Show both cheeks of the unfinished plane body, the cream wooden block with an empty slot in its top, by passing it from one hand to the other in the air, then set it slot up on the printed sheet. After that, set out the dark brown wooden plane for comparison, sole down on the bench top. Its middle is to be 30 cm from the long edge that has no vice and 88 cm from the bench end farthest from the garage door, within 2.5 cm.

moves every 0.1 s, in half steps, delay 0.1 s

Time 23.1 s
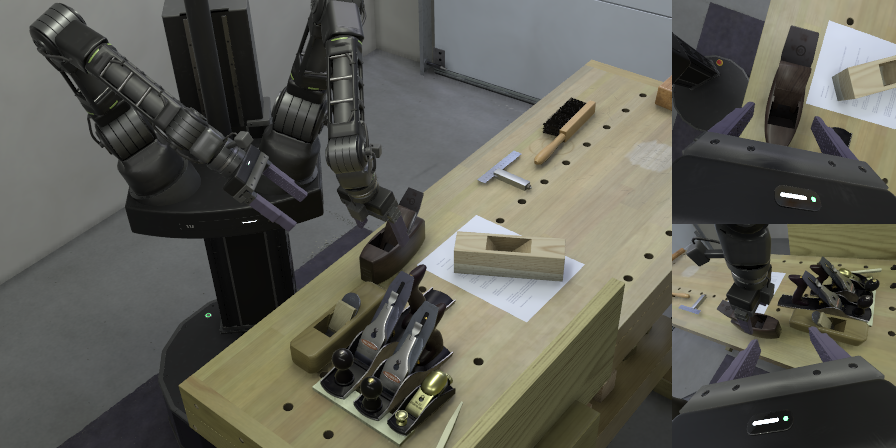C539 R459787614572568485479500402084e346708670 L500815628522594526577500436098e484710683

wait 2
R500504502
hold
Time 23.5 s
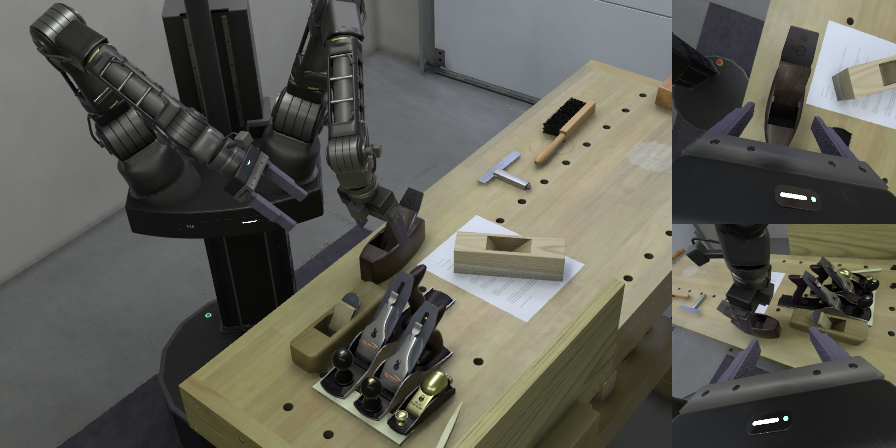C539 R459787614572568485479500402084e346708670 L500815628521594526577500436098e484710683

hold
hold
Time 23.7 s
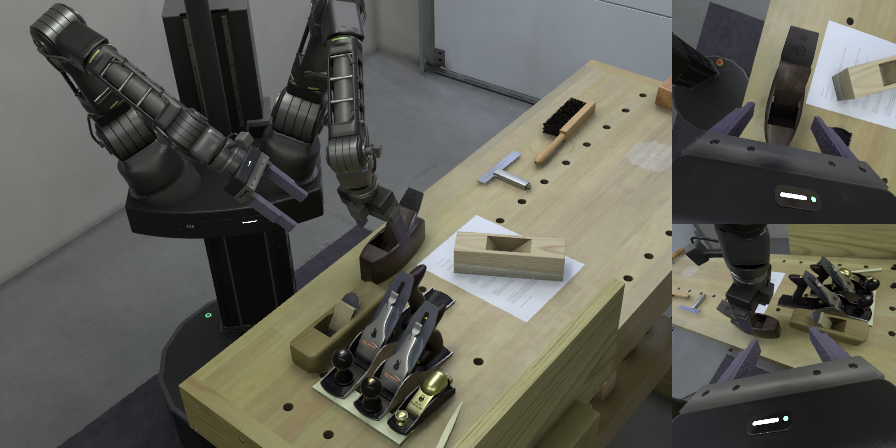C539 R459787614572568485479500402084e346708670 L500815628521594526577500436098e484710683

L505520508
L509542513
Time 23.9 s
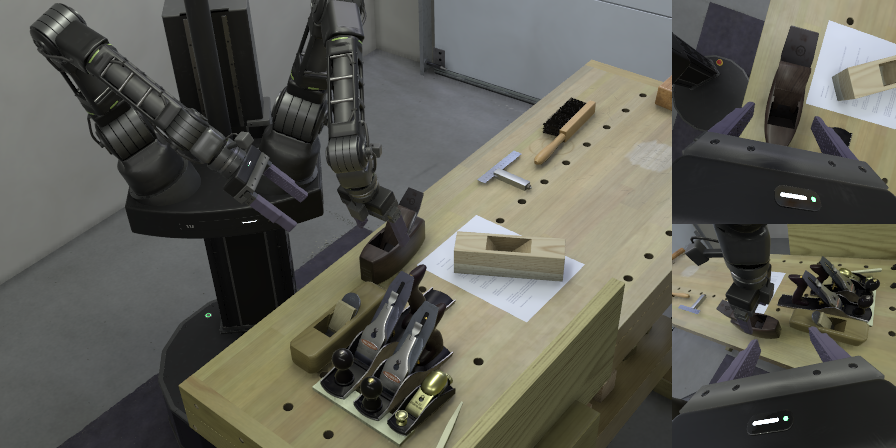C539 R459787614572568485479500402084e346708670 L501816628521594526577500436098e484710683

L513556517
L513560519
